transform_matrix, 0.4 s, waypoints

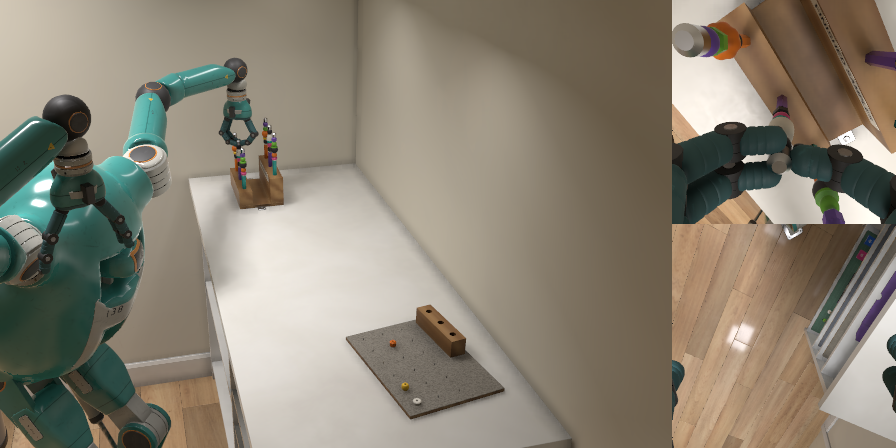R 278 -284 1166, -1 0 -100, 47 88 0, 126, tips 0 -75 146, 12 74 147, -12 74 147. L 69 791 967, 0 0 -100, 100 -3 0, 2, tips 0 11 129, 12 -7 130, -12 -9 130. Base. Camera 1033 -1269 1772, -27 86 -43, 95 30 0
right matrix: -0.882 0.471 -0.007 0.278 0.471 0.882 0.001 -0.284 0.006 -0.003 -1.000 1.166; gripper: 0.126; thumb: 0.000 -0.075 0.146; index: 0.012 0.074 0.147; middle: -0.012 0.074 0.147
left matrix: 0.034 0.999 0.003 0.069 0.999 -0.034 0.000 0.791 0.000 0.003 -1.000 0.967; gripper: 0.002; thumb: 0.000 0.011 0.129; index: 0.012 -0.007 0.130; middle: -0.012 -0.009 0.130
base: 0.000 0.000 0.000

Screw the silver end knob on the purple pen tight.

left matrix: 0.820 0.572 0.002 0.067 0.572 -0.820 -0.004 0.787 0.000 0.004 -1.000 0.967; gripper: 0.000; thumb: 0.000 0.007 0.127; index: 0.012 -0.003 0.128; middle: -0.012 -0.005 0.128
